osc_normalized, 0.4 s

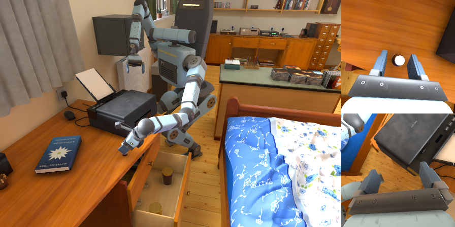R 461 125 674, 25 68 -69, 97 -23 12, 94. L 751 616 474, 50 -45 -74, -67 -74 0, 50. Camera 978 1384 1102, -47 -73 -50, -85 53 1

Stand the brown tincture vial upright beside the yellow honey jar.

[0.000, -0.001, 0.000, 0.000, 0.000, 0.000, -1.00, 0.043, -0.042, -0.069, 0.000, 0.000, 0.000, -0.06]
